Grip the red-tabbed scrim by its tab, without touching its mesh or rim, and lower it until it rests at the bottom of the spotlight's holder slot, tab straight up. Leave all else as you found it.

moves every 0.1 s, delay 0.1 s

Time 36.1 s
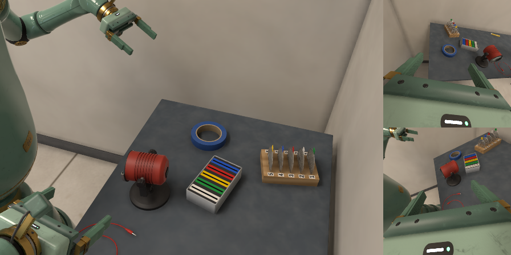C542 R452629342532546583590513458110e378647304 L467630492575547453448499415110e358631519

hold
B500501497
B500505490
B501511479
B502516469
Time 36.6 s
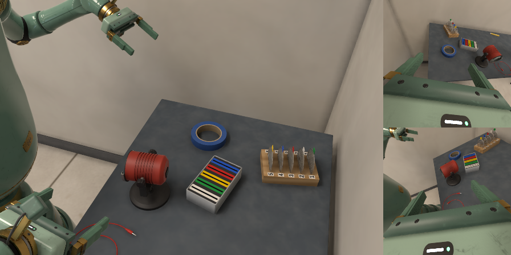C542 R451629342533546582589513457110e377647305 L468630491574547452446499416110e360631520

B502522459
B503526450
B504530441
B504534433
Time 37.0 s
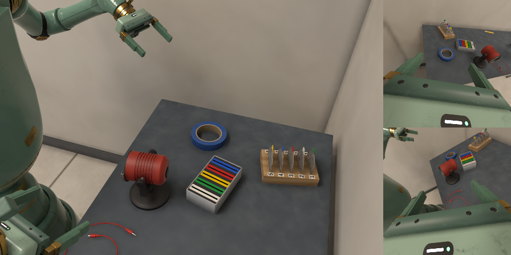C542 R443629341544546577583512446110e366647313 L479630487568546443436499423110e374631528

B504538427
B505540422
B506541420
B506542419
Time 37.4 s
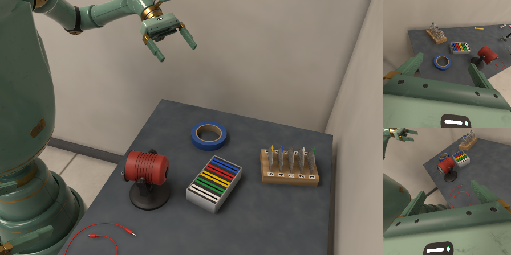C542 R430629342559546566569512429110e349647330 L497630477554546429421499439110e401631539

B506542418
B506542418
B505541421
B505539425
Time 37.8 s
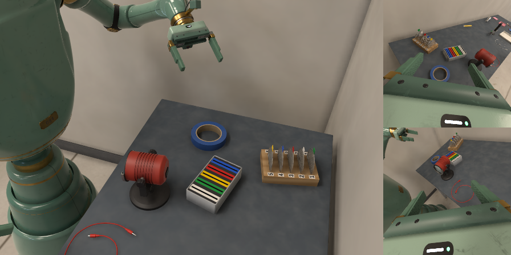C542 R416629345573546550550512415110e335647353 L513630461535547419408499460110e435631544

B505536429
B504532436
B503529443
B502525453
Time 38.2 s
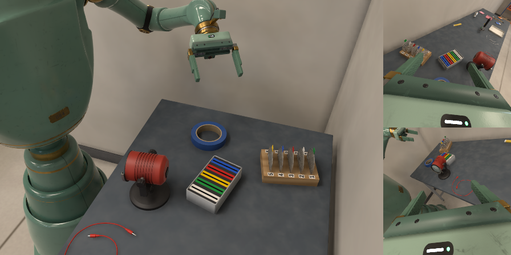C542 R405629351582546534532512406110e327647376 L523630445518547413402499479110e465631542

B502520462
B502514473
B501509483
R499500499
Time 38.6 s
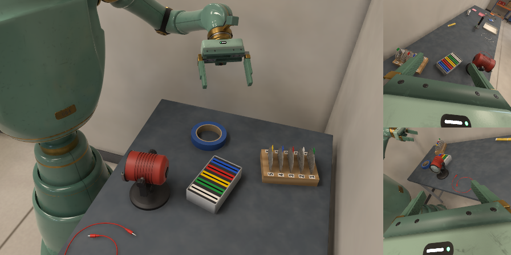C542 R401629355585547526523512403110e325647389 L527630436509547412401499489110e481631538

hold
hold
hold
hold
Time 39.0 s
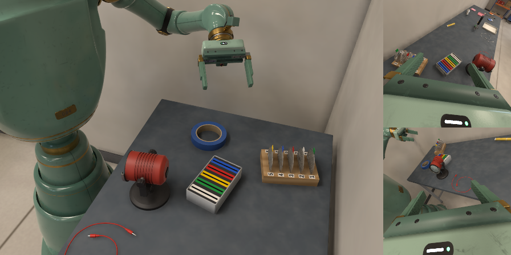C542 R400629355585546526522513403110e325647390 L527630435509547412401499489110e482631537

hold
hold
L504502499502501500485
L511504498505501500469
L521508496509502500500
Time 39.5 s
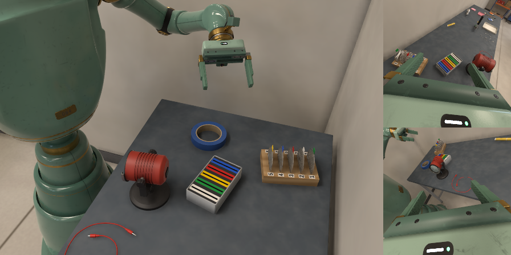C542 R400629355585546526522513403110e325647390 L528630435509547412401499490105e483630537

L530513495512503500485
L539516494515504500500
L544518493517504500485
L547519493519504500500e542472468
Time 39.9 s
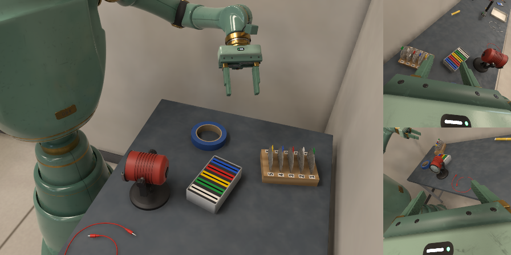C542 R400629355585546526522512403110e325647390 L539636433504561421400500495063e497621533

L546520492519504499484e536481459
L544521491518504499500e530487453
L540521489518504499485
L535520488517504499500
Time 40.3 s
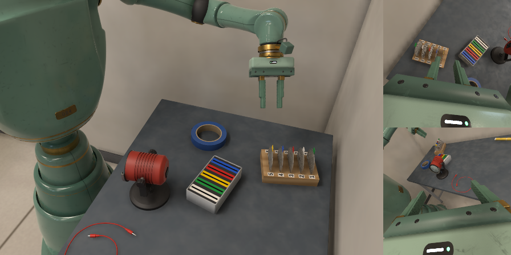C542 R400629355585547526522513403110e325647390 L558645429500579439400501502032e512612517

L529518487516504499500
L521516488514503499500
L514512490511503499500
L508508493508502499500
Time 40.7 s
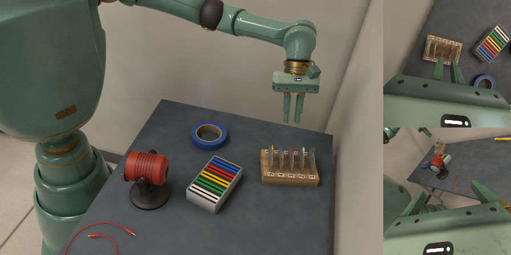C542 R400629355585547526522513403110e325647390 L571653424497591458400500508017e519607496

L504504495505501499500
L501502498
hold
hold
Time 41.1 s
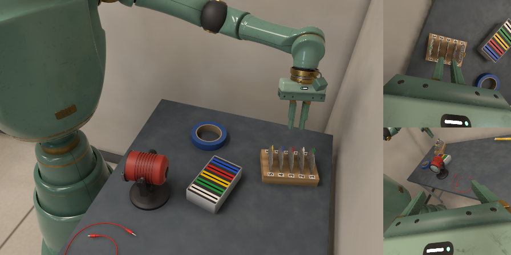C542 R400629355585546526522513403110e325647390 L573655422496594466401500510017e520605488

hold
L500503495
L499507490
L499512486
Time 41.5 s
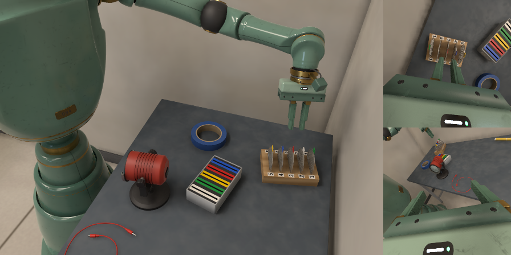C542 R400629355585546526522513403110e325647390 L573656421497594466400500510017e520605487

L499517485
L499519489
L499518494
L500516498500499500500
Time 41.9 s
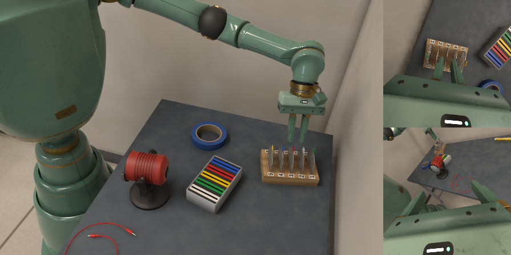C542 R400629355585546526522513403110e325647390 L572662415497594466401500510017e519607481

L500512499
L500508500
L500505500
L500502500
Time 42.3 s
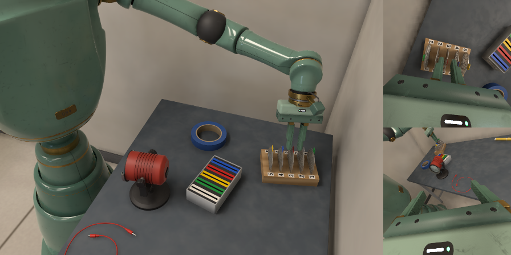C542 R400629355585546526522513403110e325647390 L572668415497594466400500509017e518608478

hold
hold
hold
L500499500500500500482
hold
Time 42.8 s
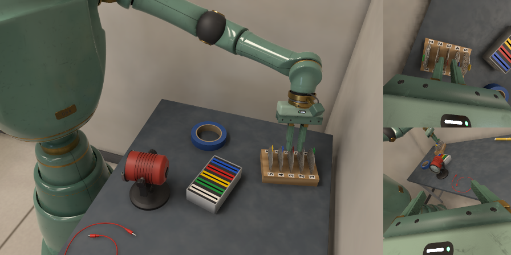C542 R400629355585546526522513403110e325647390 L572669415497594466400500509017e518608478

hold
hold
hold
L500495500
L500489500
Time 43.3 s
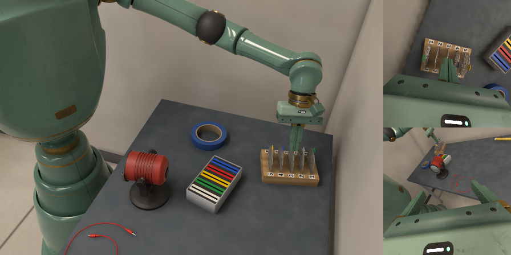C542 R400629355585546526522513403110e325647390 L572668415497594466400500509000e518608478

L499480501
L499473501
L498464501
L495457500500501501500
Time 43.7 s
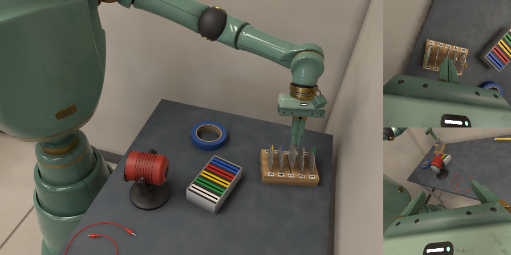C542 R400629355585546526522513403110e325647390 L572661415497594466400500509000e519606480

L485453500500502501500e505488514
L473454499500502500500
L461461499500502500500
L453469499501502501500
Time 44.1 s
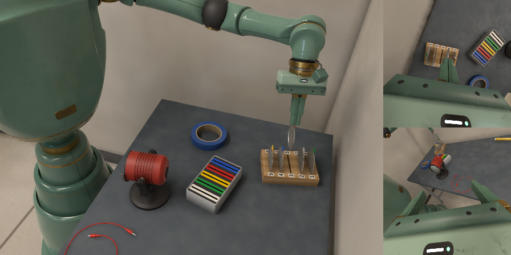C542 R400629355585546526522513403110e325647390 L567642414497594466401500511000e521601487

L448477498501502501500
L445483497500502501500
L443488497500502501500
L442491497500502501500e497508507
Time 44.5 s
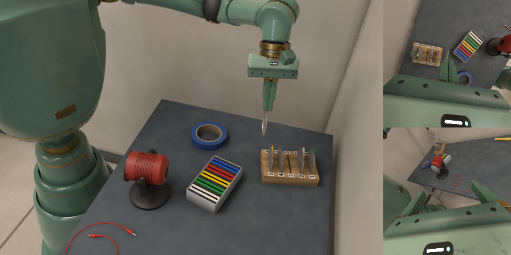C542 R400629355585546526522513403110e325647390 L546632414496594467401501513000e521601496

L442493497500502502500
L442496497500502502500
L442497497500502501500
L442499497
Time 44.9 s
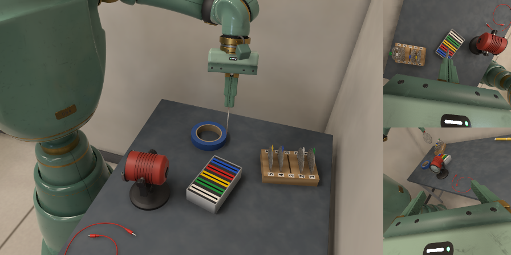C542 R400629355585546526522513403110e325647390 L522628413495594466401500515000e520603498

L442500497500502501500
L442502497e497512481
L444502497e497511478
L448502497500501501500e499503478
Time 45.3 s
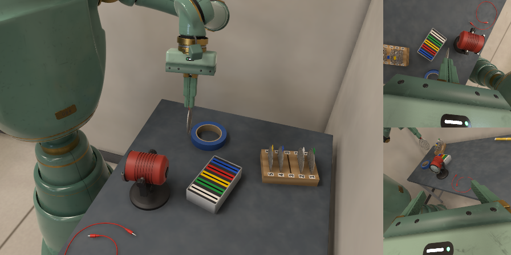C542 R400629355585547526522513403110e325647390 L498628412495594466401500517000e519607493

L456501498500502501500e500497480
L465502499e501495483
L476502499e500496487
L485501499
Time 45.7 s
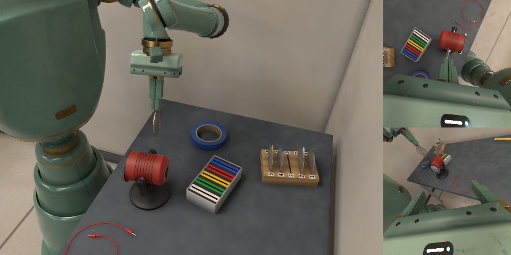C542 R400629355585546526522513403110e325647390 L480629411494594467402500519000e519607485

L492500500
hold
hold
hold
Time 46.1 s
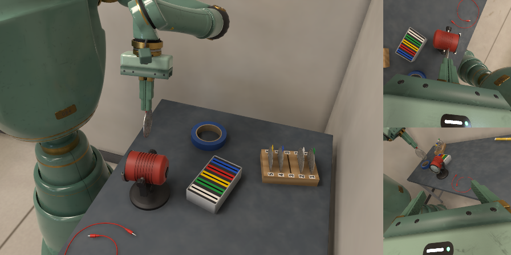C542 R400629355585546526522513403110e325647390 L476629411493594467402499519000e519607482

L497499497
L492499494e500494488
L485498488e500492479
L479498484e498490472
L475500481500500499500e497488468
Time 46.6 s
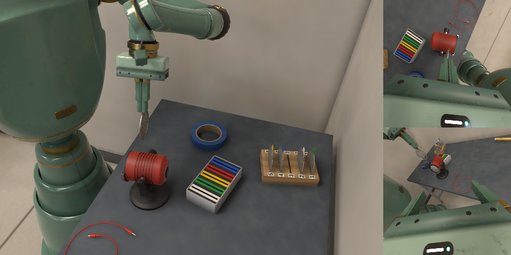C542 R400629355585546526522513403110e325647390 L472629408493594467402499519000e519605478

L475504480e495487468
L480510481e494493474
L486516483499500500500e495498483
L493521488e496504493
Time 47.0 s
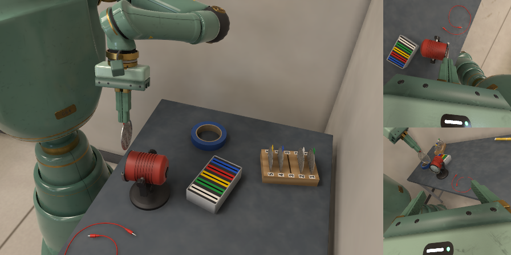C542 R400629355585546526522513403110e325647390 L463631400494594467402501519000e517601465

L499521493
L502518498
L503515500
L502509500
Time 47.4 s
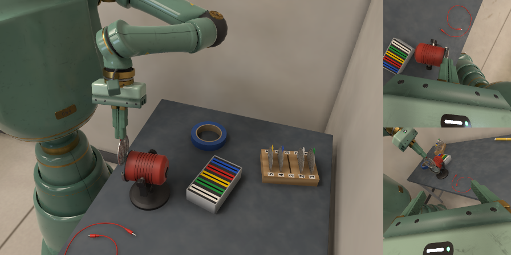C542 R400629355585546526522512403110e325647390 L461640397494594467402501519000e516603464

L501506500
hold
hold
hold
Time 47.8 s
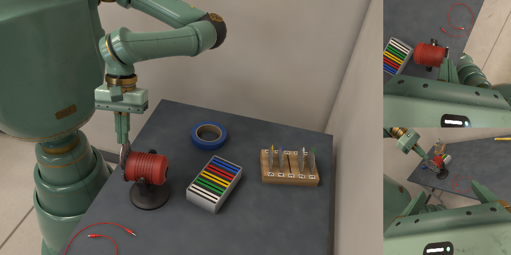C542 R400629355585546526522513403110e325647390 L462643397494594466402501519000e515605465

hold
L501502500
L502504501
L502506501
L501507501e501500502
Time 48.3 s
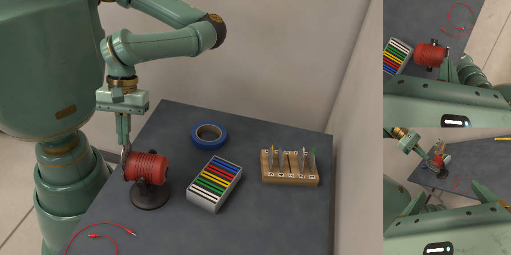C542 R400629355585546526522513403110e325647390 L462644397494594466402501519000e515605466

L500509500e501498501
L500510500e501499501
L500511500
L500511501
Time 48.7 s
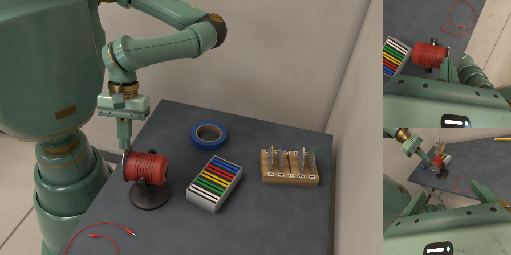C542 R400629355585546526522513403110e325647390 L462648397494594466402501519000e516605466

L500509501
L500508501
L500506500
L500504500
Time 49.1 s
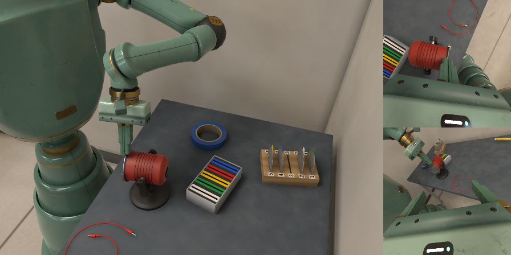C542 R400629355585546526522513403110e325647390 L462652397494594466402501519000e515608467

hold
hold
L500500500
L500500500500500500522
hold
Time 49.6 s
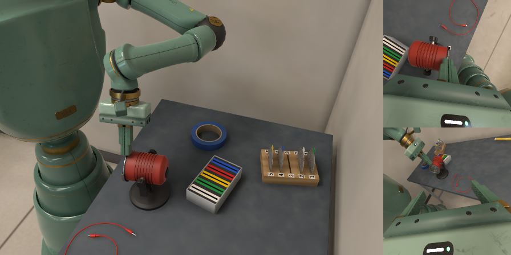C542 R400629355585546526522513403110e325647390 L463652397494594466402501519005e515608468

L499499501
hold
L500498500500500500518
L500494500
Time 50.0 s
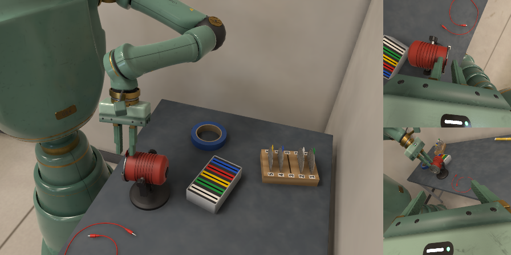C542 R400629355585546526522513403110e325647390 L462652397494594466402501519036e515608468

L500488502500500500517
L501478506
L502470511500500500518
L502465517
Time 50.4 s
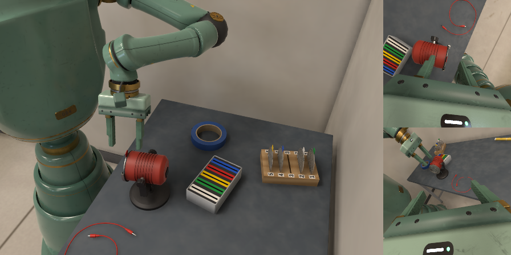C542 R400629355585546526522513403110e325647390 L463645398494594466402501519071e516605468

L503467521501500500518
L503473521
L503479518501500500517
L502486513
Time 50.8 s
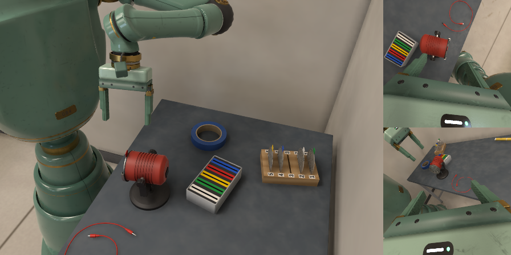C542 R400629355585546526522513403110e325647390 L464633406494594466402501519107e520597471

L501492508
L501496503
hold
hold
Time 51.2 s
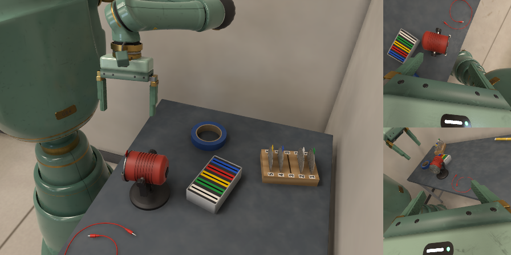C542 R400629355585546526522513403110e325647390 L465630409494594466402501519110e521595474

hold
hold
hold
hold
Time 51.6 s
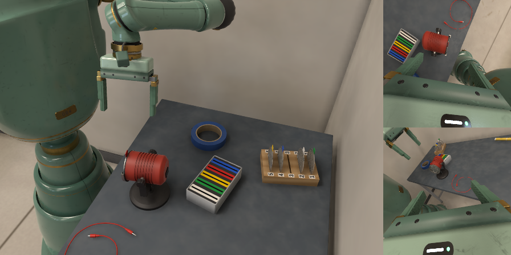C542 R400629355585546526522513403110e325647390 L465630409494594467402501519110e521595474

hold
hold
hold
hold
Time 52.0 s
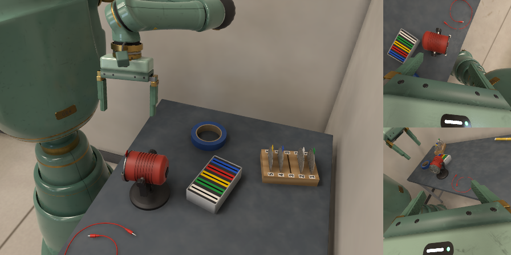C542 R400629355585546526522513403110e325647390 L465630409494594467402501519110e521595473

done
